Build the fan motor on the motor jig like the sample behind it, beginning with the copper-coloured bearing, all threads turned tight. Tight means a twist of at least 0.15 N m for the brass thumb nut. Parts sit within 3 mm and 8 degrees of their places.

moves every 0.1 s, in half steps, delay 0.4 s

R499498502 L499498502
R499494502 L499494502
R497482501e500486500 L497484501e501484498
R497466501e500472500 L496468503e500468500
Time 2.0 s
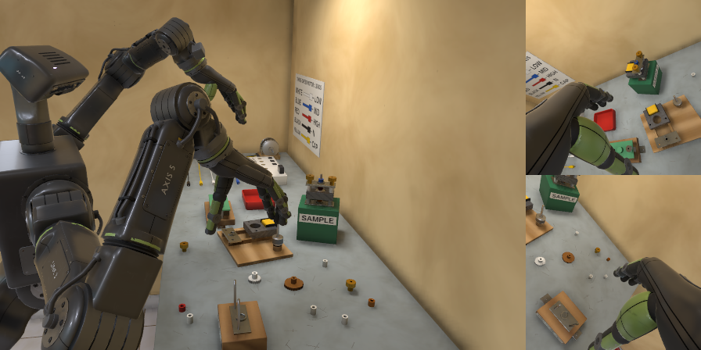C519 R490569405500600500588500548096t515488623i521606624m504606625r487607622l472604602e449576347 L471545499500600500413500451096t515512623i521394624m504394625r487393622l472396602e401518543

R497454501e500460500 L496454503e501458498
R498446504e500450500 L498446504e501454494
R498446504e500450500 L497448501e501454494
R497454501e500458500 L497454501e502456496
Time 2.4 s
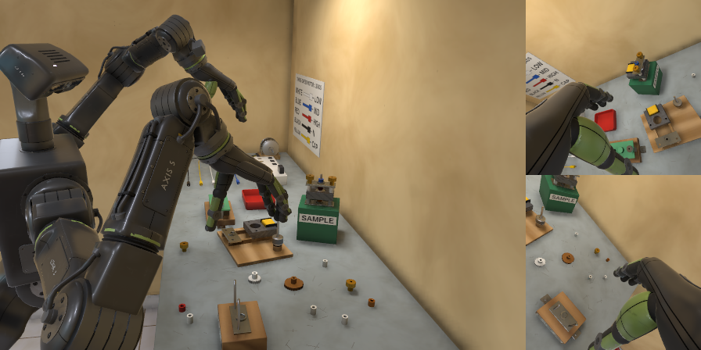C519 R490567405500600500588500548096t515488623i521606624m504606625r487607622l472604602e449575347 L471543498499600500413500451096t515512623i521394624m504394625r487393622l472396602e401517543

R497456501e500460500 L497456501e502458496
R497458501e500462500 L499458502e501460498
R499458502e500462500 L497460501e501460498
R497460501e500464500 L497460501e501460498
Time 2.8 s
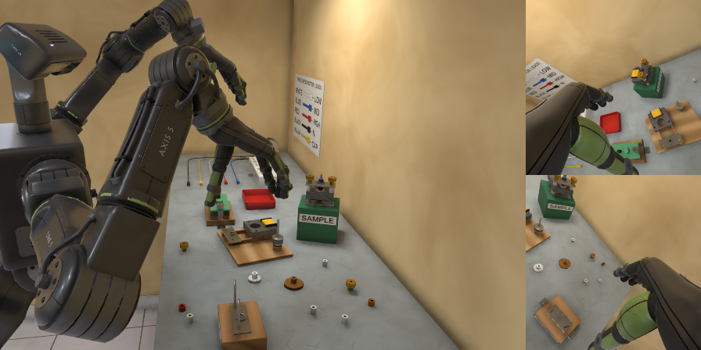C519 R490556405500600500588500548096t515488623i521606624m504606625r487607622l472604602e449564347 L471532499499600500413499451096t515512623i521394624m504394625r487393622l472396602e400508543

R496460503e500464500 L496460503e501460498
R496460503e500466500 L496460503e501460498
R497466501e502472501 L497466501e502462501
R497480501e500486500 L497480501e504474502
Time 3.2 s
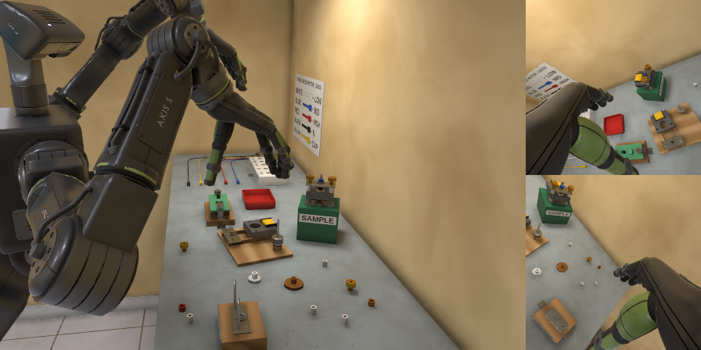C519 R490547405500600500588500548096t515488623i521606624m504606625r487607622l472604602e449555347 L471524498499600500413500451096t515512623i521394624m504394625r487393622l472396602e400499543

hold
hold
hold
hold
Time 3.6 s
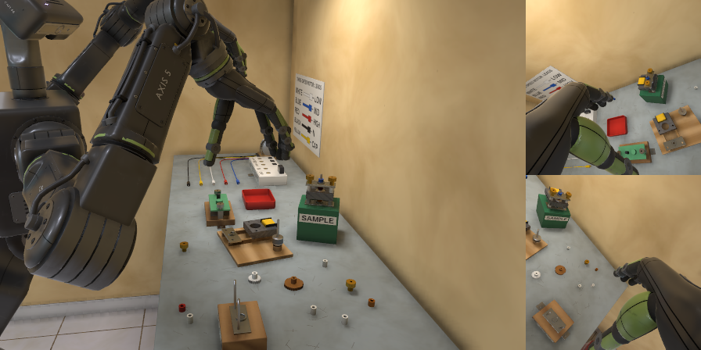C519 R490540405500600500588500548096t515488623i521606624m504606625r487607622l472604602e449548347 L471516499500600500413500451096t515512623i521394624m504394625r487393622l472396602e400490543

hold
B500505495
B501517483
B503533468
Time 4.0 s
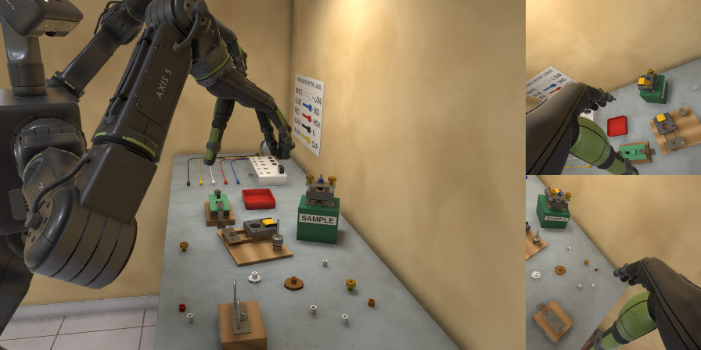C519 R490540405500600500588500548096t515488623i521606624m504606625r487607622l472604602e449547347 L471516499499600500413500451096t515512623i521394624m504394625r487393622l472396602e401489543

B505546456
B506552450
B506550452
B505543459
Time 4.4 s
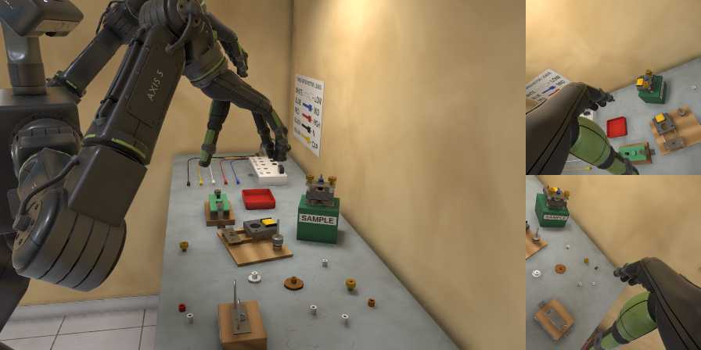C519 R488541404500600501589500545096t515488623i521606624m504606625r487607622l472604602e446547348 L472516498499600501411500454096t515512623i521394624m504394625r487393622l472396602e401489545

B503528473
B501511488
hold
hold
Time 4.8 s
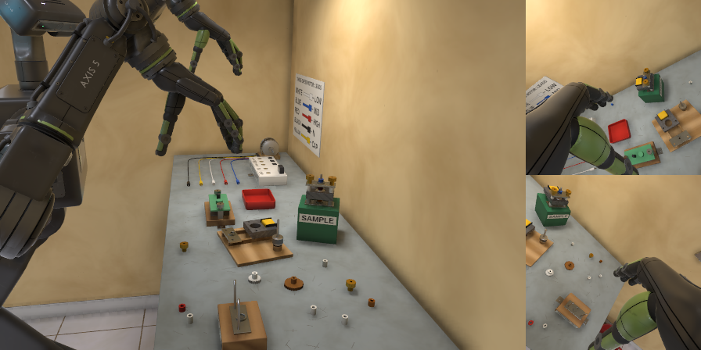C519 R469539412501600500595500532096t515488623i521606624m504606625r487607622l472604602e422546358 L467516508500600499406500467096t515512623i521394624m504394625r487393622l472396602e405489561

hold
hold
hold
hold
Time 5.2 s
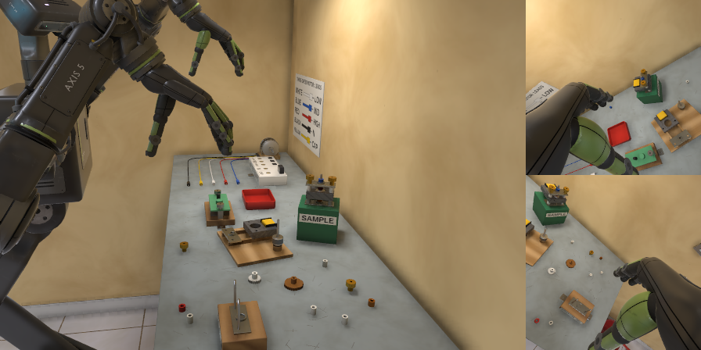C519 R467540411500600501596500528096t515488623i521606624m504606625r487607622l472604602e414548363 L468516506499600500404499471096t515512623i521394624m504394625r487393622l472396602e408489564

hold
hold
hold
hold
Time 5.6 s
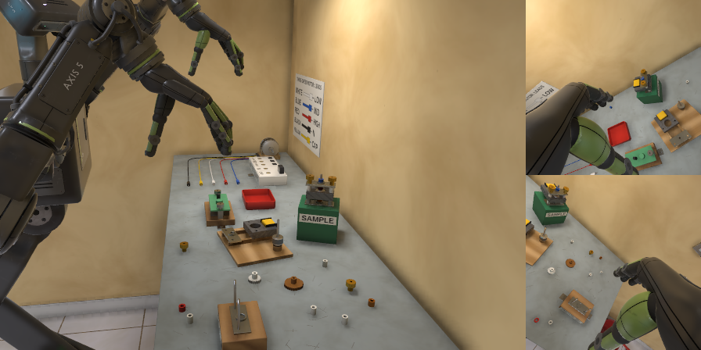C519 R467540412500600500596500529096t515488623i521606624m504606625r487607622l472604602e415547362 L467516507500600500404500470096t515512623i521394624m504394625r487393622l472396602e408489565

R497496505
R500498504500500500500
R504500502502502501500
R510502499504502500500
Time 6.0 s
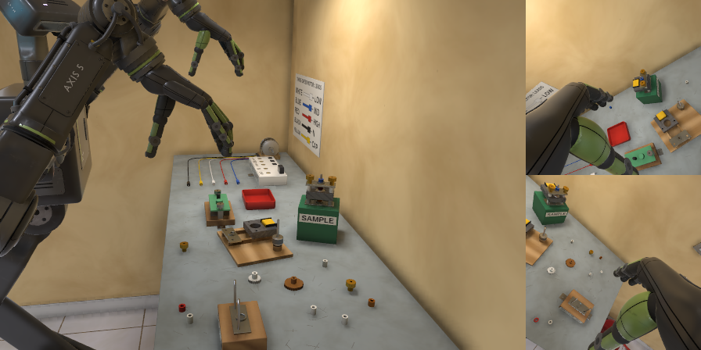C519 R467540411500600501596500529096t515488623i521606624m504606625r487607622l472604602e415547362 L468516506499600500404499471096t515512623i521394624m504394625r487393622l472396602e408489565

R513504498506502501500
R516506500508504502500e508516502
R520508502508504502500
R522508501509504500500
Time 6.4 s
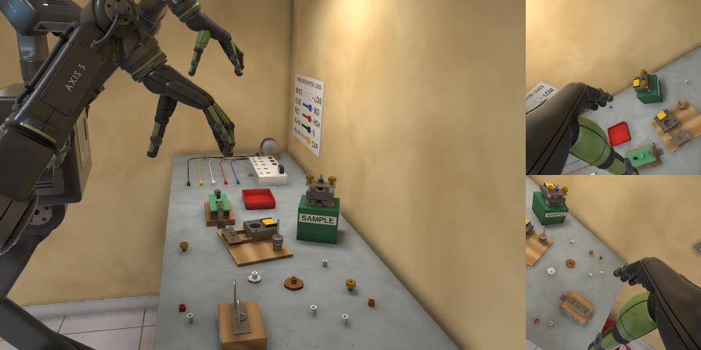C519 R468540411500600501596500528096t515488623i521606624m504606625r487607622l472604602e415547362 L467516507499600500404500471096t515512623i521394624m504394625r487393622l472396602e408489565

R527510501509506500500e509514505
R531514501511506501500e514518508
R537514504511504501500e519518511
R538518505510504503500e518522508
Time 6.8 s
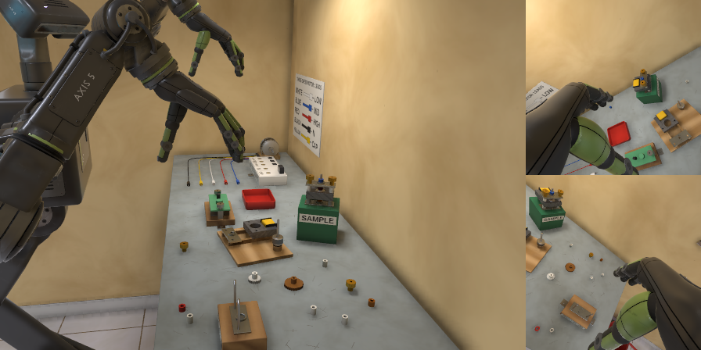C519 R472542411498600507597500525096t515488623i521606624m504606625r487607622l472604602e416549363 L468516506499600500404499471096t515512623i521394624m504394625r487393622l472396602e408490565

R542518507510506503500e518520508
R543520510510506503500e523516513
R545518513508504502500e526514515
R547524519506504501500e528514515
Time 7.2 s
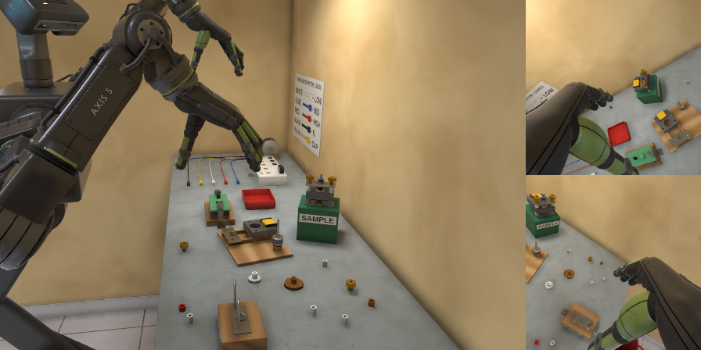C519 R480546411497599515598500522096t515488623i521606624m504606625r487607622l472604602e418552364 L468516507500600500404500471096t515512623i521394624m504394625r487393622l472396602e408489565

R550524521504504500500
R549520523504504500500e528504515
R548520524502504501500e530502516
R548520524e528496515
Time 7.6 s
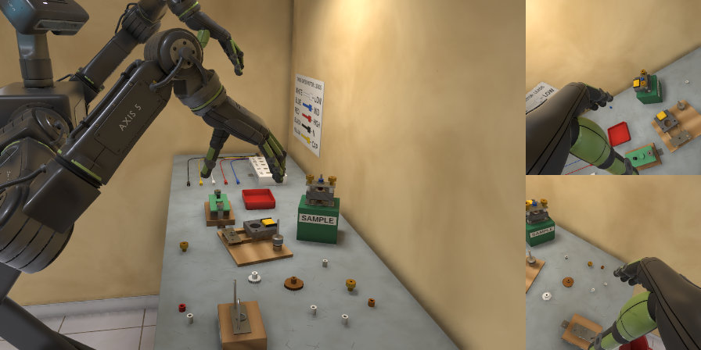C519 R490551414495597522598501518096t515488623i521606624m504606625r487607622l472604602e423555366 L467516506500600500404500471096t515512623i521394624m504394625r487393622l472396602e408488565

R547518526498502499500e529496518
R546516525496504498500e529490518
R546516525495504497500e527488517
R543512521493502496500e525486516
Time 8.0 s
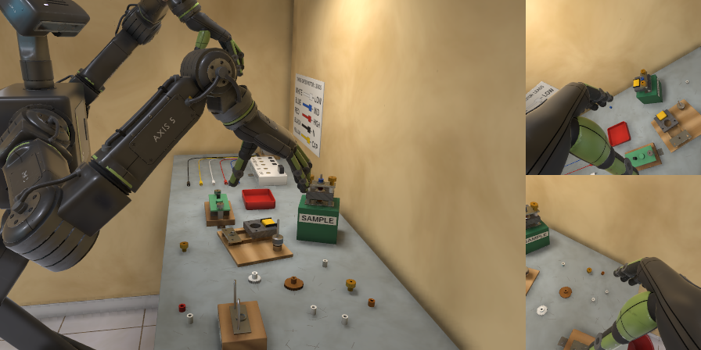C519 R501556419494597524599502516096t515488623i521606624m504606625r487607622l472604602e429556370 L468516507499600500404499470096t515512623i521394624m504394625r487393622l472396602e408489565

R539508520491502495500e524480515
R536506518489504494500e520476513
R533504514489504494500e518478512
R531502510489502494500e519482515
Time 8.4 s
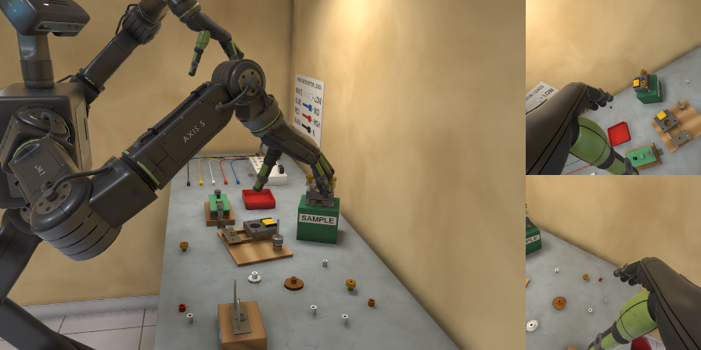C519 R512560423495598521599502514096t515488623i521606624m504606625r487607622l472604602e436554374 L468516507499600500404499470096t515512623i521394624m504394625r487393622l472396602e408489565

R528500507489502494500e517482514
R527496506489502494500e515478510
R522496501489504494500e510478510 Le501504498
R518494501491504495500e507484508
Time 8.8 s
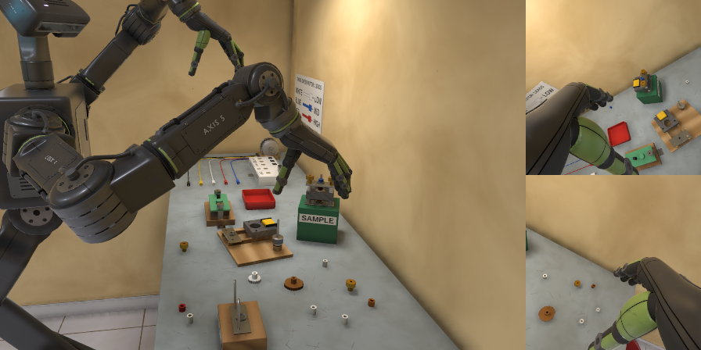C519 R520562426499599513599500512096t515488623i521606624m504606625r487607622l472604602e440550377 L468516507499600500404499470096t515512623i521394624m504394625r487393622l472396602e407489565

R516492500493502496500e507480508
R512494500493502496500e504488505
R509494500493502496500e503492504
R504496500e503494504
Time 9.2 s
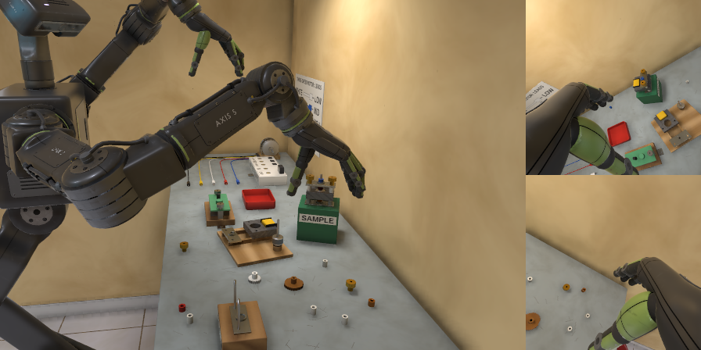C519 R527562426503600506599497510096t515488623i521606624m504606625r487607622l472604602e444545380 L468516507499600500404499471096t515512623i521394624m504394625r487393622l472396602e408489565

R502496501e503498504
Re500500500
hold
R497496501
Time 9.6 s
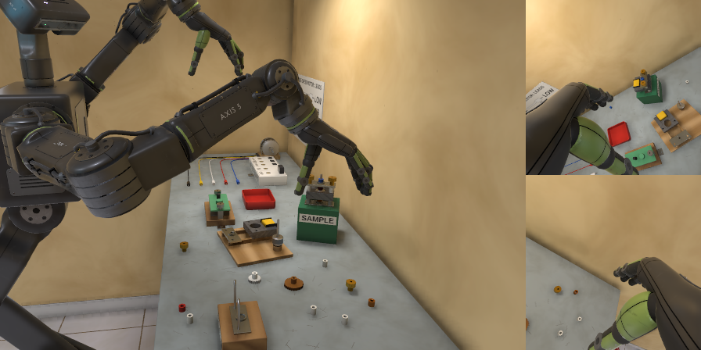C519 R530561426505600501599495509096t515488623i521606624m504606625r487607622l472604602e445542381 L468516507500600500404500471096t515512623i521394624m504394625r487393622l472396602e408488565

hold
hold
hold
hold
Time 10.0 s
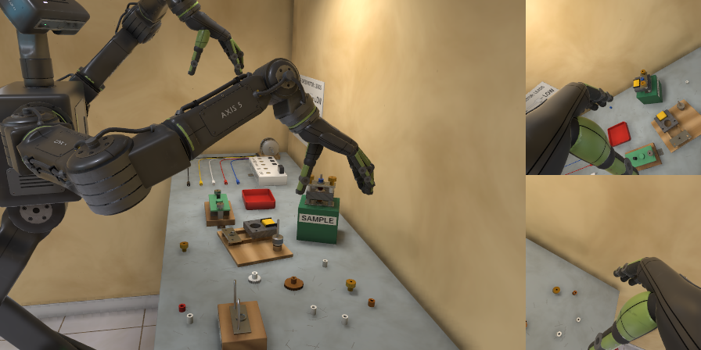C519 R530561426505600501599495509096t515488623i521606624m504606625r487607622l472604602e445541382 L467516506500600500404500471096t515512623i521394624m504394625r487393622l472396602e408488565

R494494503
hold
R496494503
hold
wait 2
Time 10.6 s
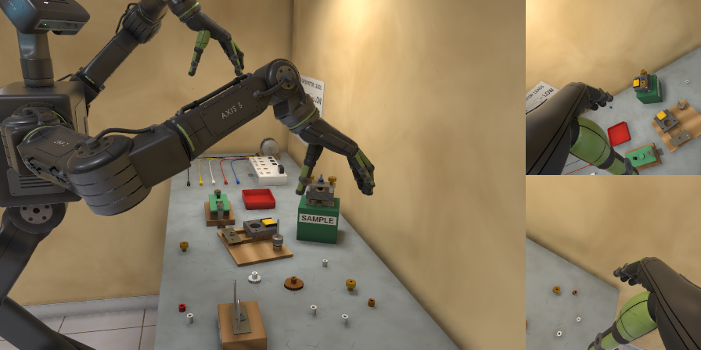C519 R530561426505600501599495509096t515488623i521606624m504606625r487607622l472604602e445541381 L468516507499600500404500470096t515512623i521394624m504394625r487393622l472396602e408488565

Ri499500500m500493500r500499500
Ri497500500m500467494r500480501l501492504
Ri495500500m501444473r501448487l503463506
Ri495500500m502448457r502437457l507439486
Rm501471460r502457447l506445457
